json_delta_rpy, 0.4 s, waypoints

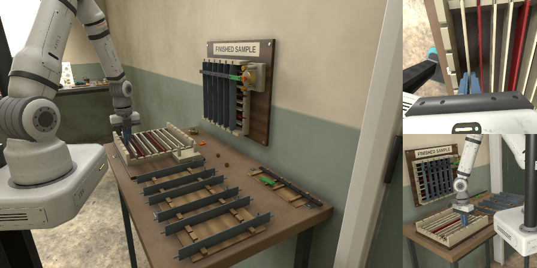R 197 352 42, 0 0 -100, 90 44 0, 4. Base. Camera 493 -622 423, 1 94 -34, 100 -2 -3

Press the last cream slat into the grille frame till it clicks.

{"arm": {"position": {"x": 0.5, "y": -0.3, "z": -15.2}, "grip": 0.00}, "base": {"forward": 0.2, "left": 0.0, "turn_left": 0.0}}
